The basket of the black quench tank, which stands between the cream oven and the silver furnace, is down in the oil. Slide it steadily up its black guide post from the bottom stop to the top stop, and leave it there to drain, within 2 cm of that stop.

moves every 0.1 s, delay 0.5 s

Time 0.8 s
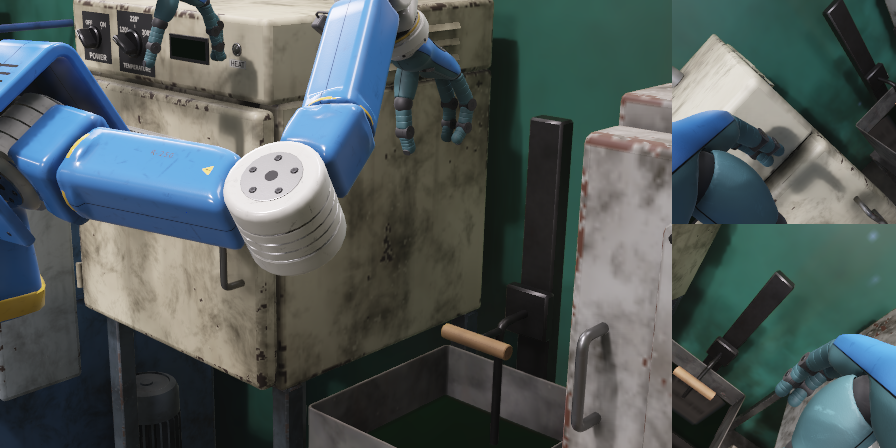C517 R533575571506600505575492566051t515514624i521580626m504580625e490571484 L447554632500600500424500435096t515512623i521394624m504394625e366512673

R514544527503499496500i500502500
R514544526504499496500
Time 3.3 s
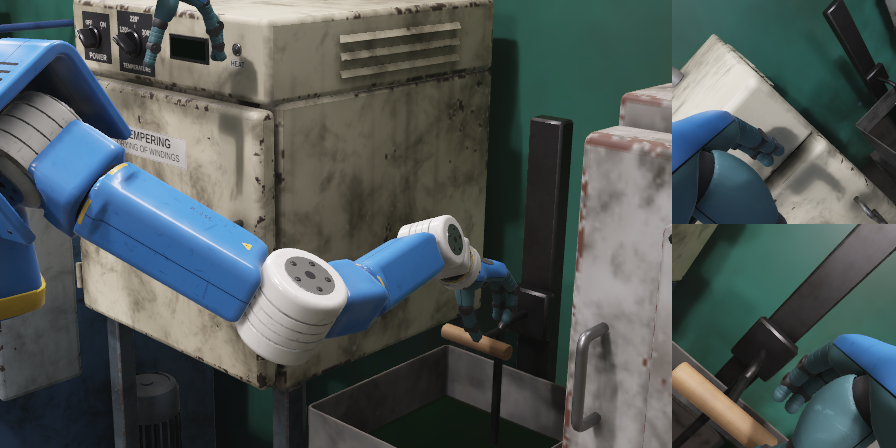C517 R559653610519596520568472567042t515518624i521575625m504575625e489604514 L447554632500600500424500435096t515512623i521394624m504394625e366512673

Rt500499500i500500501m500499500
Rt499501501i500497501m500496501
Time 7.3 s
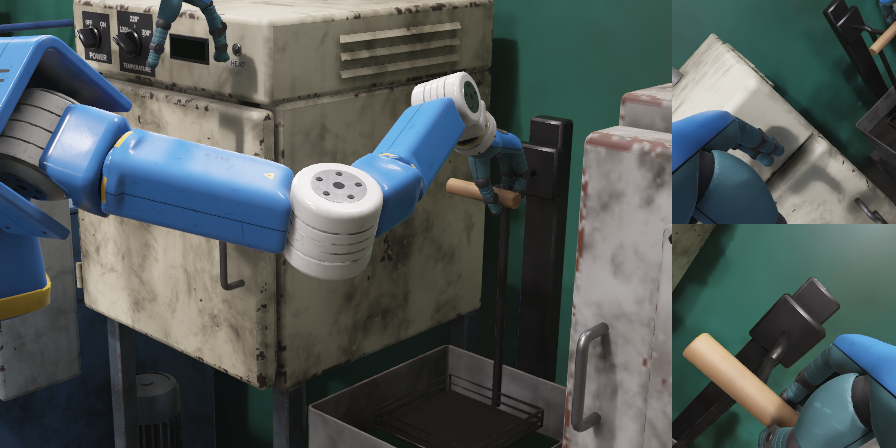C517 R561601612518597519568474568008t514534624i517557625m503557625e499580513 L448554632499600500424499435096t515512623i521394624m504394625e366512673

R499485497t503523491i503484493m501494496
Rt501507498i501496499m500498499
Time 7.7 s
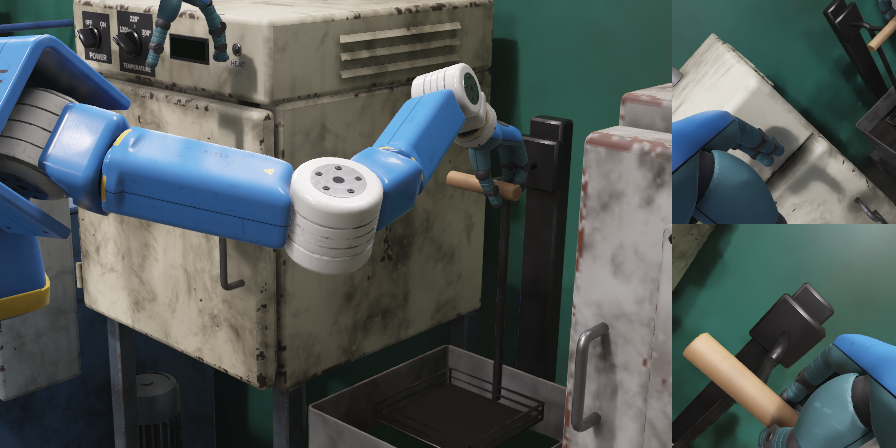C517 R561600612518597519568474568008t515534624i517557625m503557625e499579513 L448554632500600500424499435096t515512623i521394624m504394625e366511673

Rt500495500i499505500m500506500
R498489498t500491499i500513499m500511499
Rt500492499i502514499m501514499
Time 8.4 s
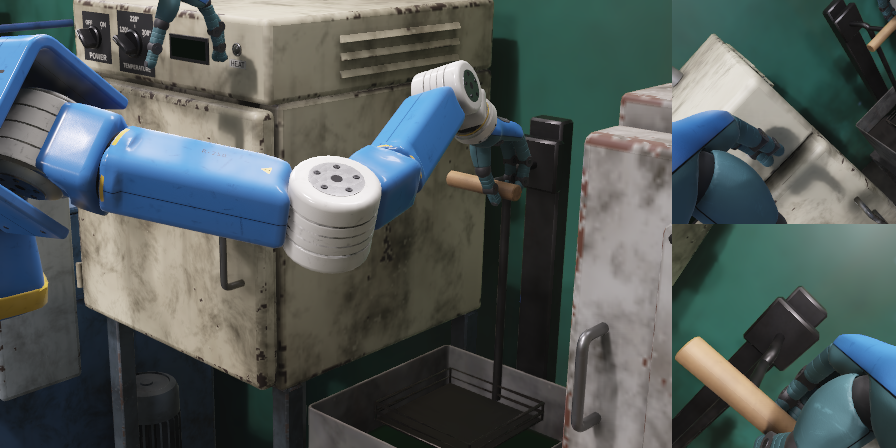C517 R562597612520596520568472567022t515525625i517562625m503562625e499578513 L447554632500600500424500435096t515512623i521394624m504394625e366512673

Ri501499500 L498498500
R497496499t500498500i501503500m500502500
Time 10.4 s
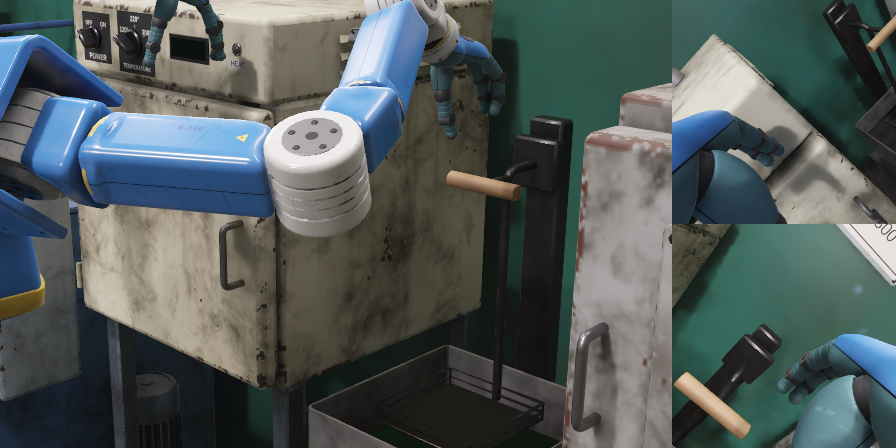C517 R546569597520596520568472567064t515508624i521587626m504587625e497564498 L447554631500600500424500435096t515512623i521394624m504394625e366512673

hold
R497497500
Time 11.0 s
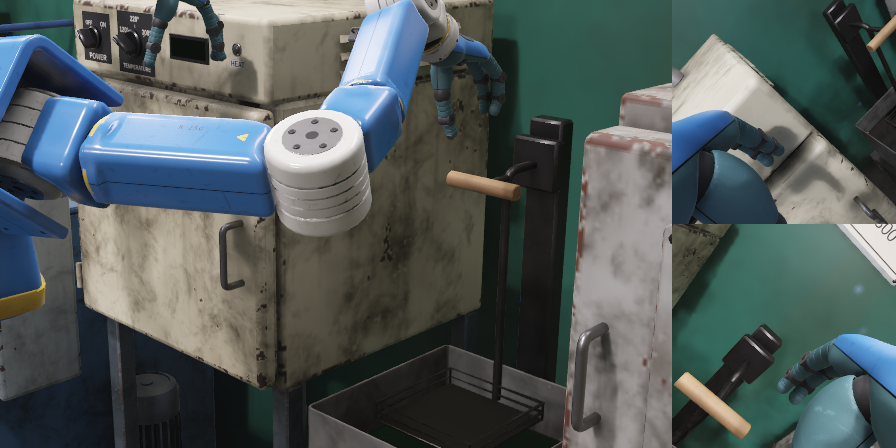C517 R546568597520596520568472567064t515508624i521587626m504587625e497563498 L447554631500600500424500435096t515512623i521394624m504394625e366512673

hold
hold
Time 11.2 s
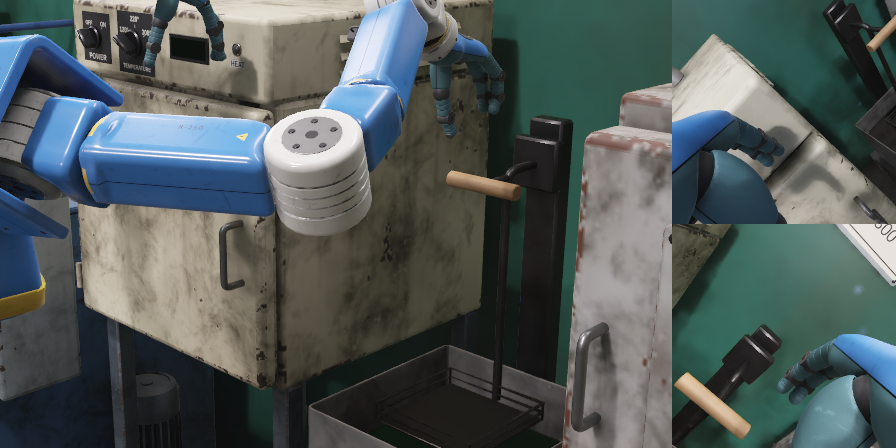C517 R546568597520596520568472567064t515508624i521587626m504587625e497563498 L447554632500600500424500435096t515512623i521394624m504394625e366512673

hold
hold
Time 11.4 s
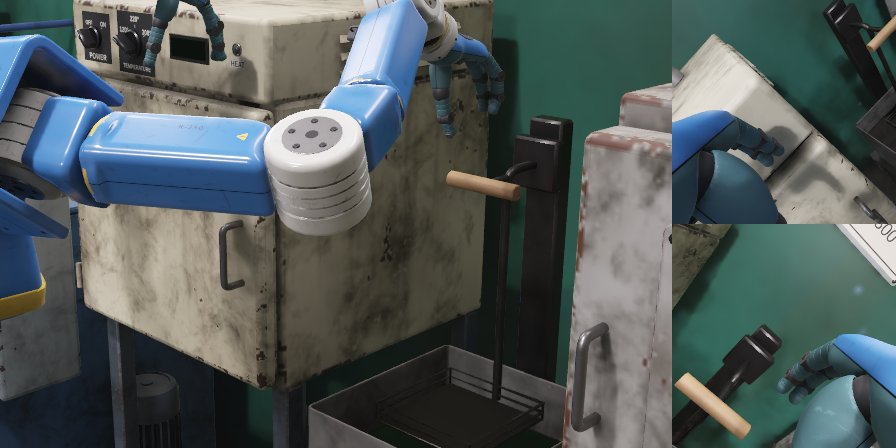C517 R546568597520596520568472567064t515508624i521587626m504587625e497563498 L447554632500600500424500435096t515512623i521394624m504394625e366512673

hold
hold
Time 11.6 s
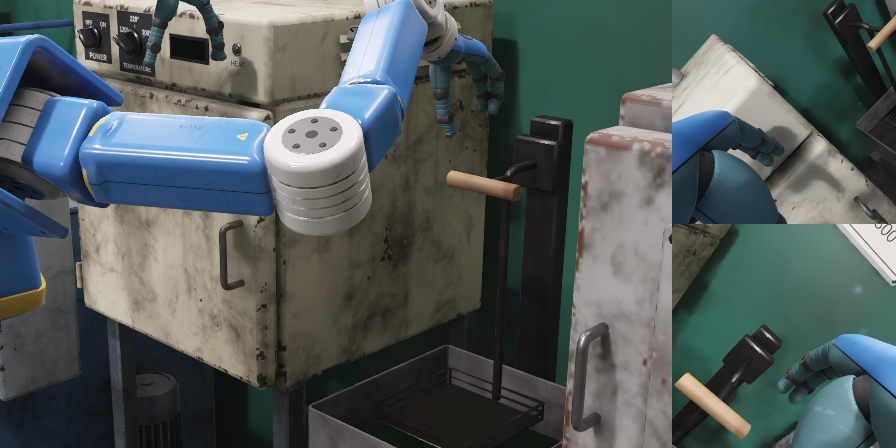C517 R546568597520596520568472567064t515508624i521587626m504587625e497563498 L447554632500600500424500435096t515512623i521394624m504394625e366512673

hold
hold
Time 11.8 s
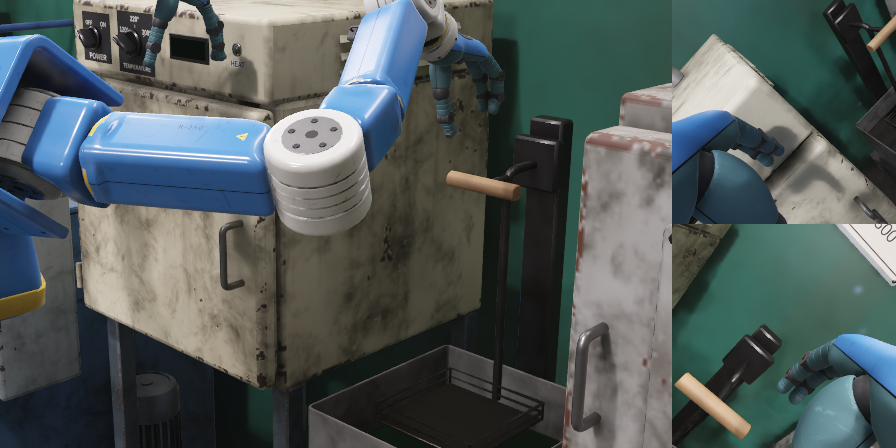C517 R546568597520596520568472567064t515508624i521587626m504587625e497563498 L447554632500600500424500435096t515512623i521394624m504394625e366512673

hold
hold
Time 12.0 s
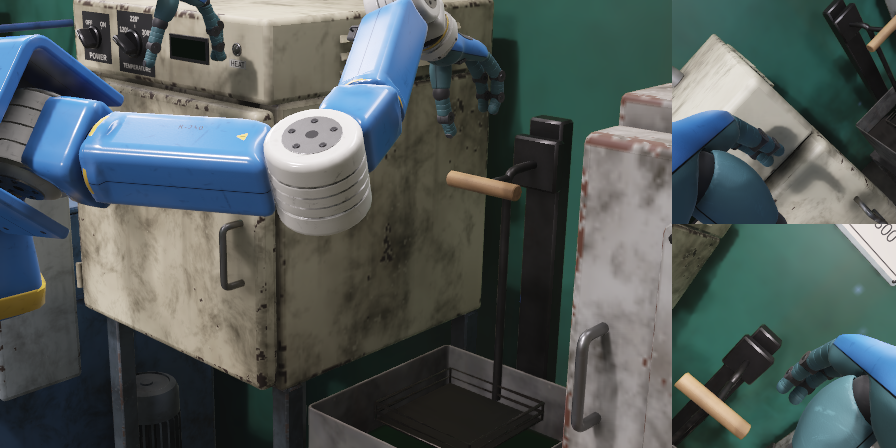C517 R546568597520596520568472567064t515508624i521587626m504587625e497563498 L447554632500600500424500435096t515512623i521394624m504394625e366512673

hold
hold
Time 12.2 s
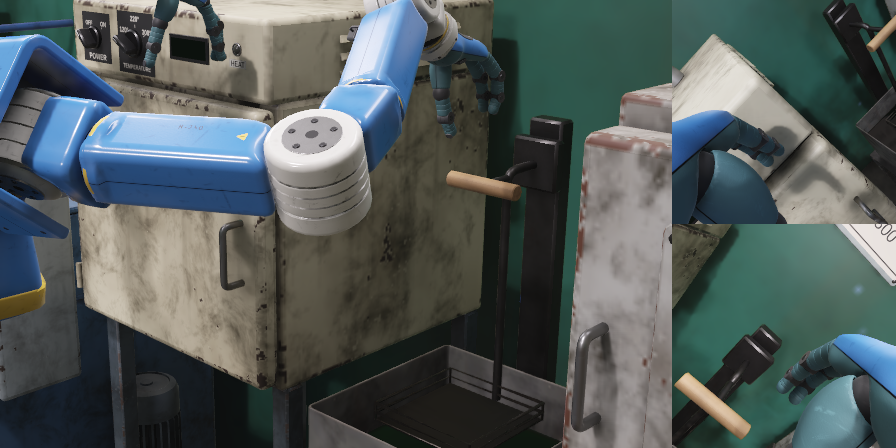C517 R546568597520596520568472567064t515508624i521587626m504587625e497563498 L447554632500600500424500435096t515512623i521394624m504394625e366512673

hold
hold
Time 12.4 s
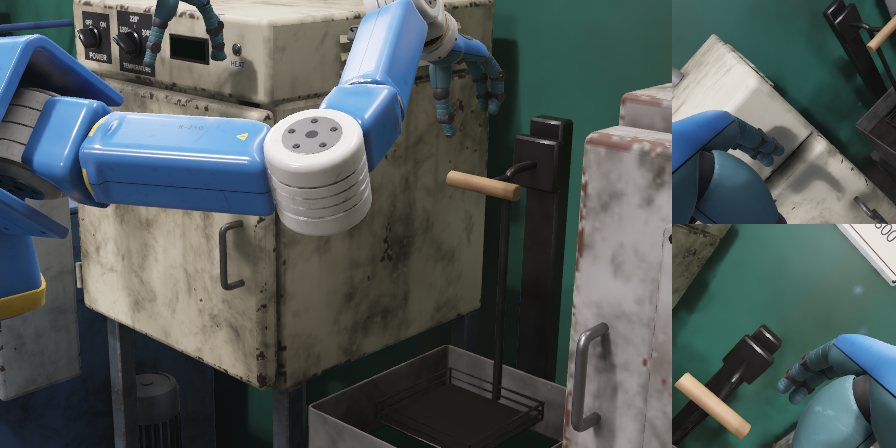C517 R546568597520596520568472567064t515508624i521587626m504587625e497563498 L447554632500600500424500435096t515512623i521394624m504394625e366512673

hold
hold
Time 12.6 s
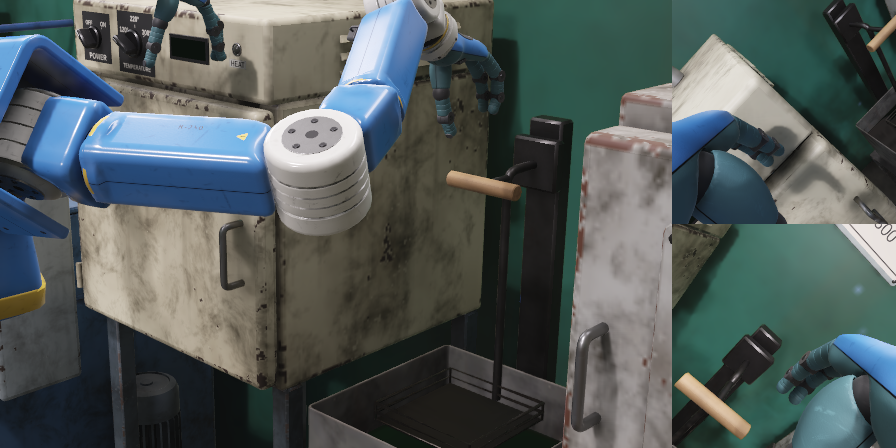C517 R546568597520596520568472567064t515508624i521587626m504587625e497563498 L447554632500600500424500435096t515512623i521394624m504394625e366512673

done
